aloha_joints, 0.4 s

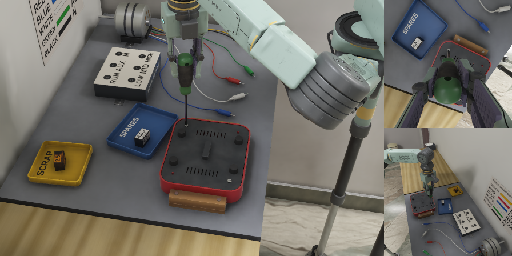R joints -64 116 63 113 55 102 21, 599 -15 222, 0 0 -100, -99 -17 0, 31. Torso joints 585. Base. Camera 659 885 886, -6 -73 -68, -100 8 0
[-1.109, 2.020, 1.105, 1.967, 0.961, 1.776, 0.371, 0.26, 0.585, 0.000, 0.000, 0.000]

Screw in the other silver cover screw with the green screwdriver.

[-1.122, 2.033, 1.104, 1.977, 0.949, 1.763, -0.509, 0.01, 0.585, 0.000, 0.000, 0.000]
